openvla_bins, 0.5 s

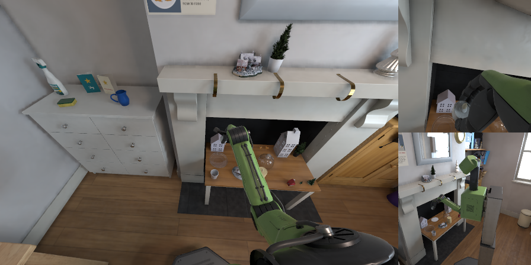R 136 32 764, -24 51 83, 45 -70 56, 30, tips 14 24 125, 24 69 125, 6 69 125, -10 43 56. Base. Head -14 45. Camera 1015, 0 -71 -70

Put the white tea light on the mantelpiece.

88 86 52 146 109 111 41 128 128 128 128 128 128 128 128 128 128 128 128 128 128 128 128 128
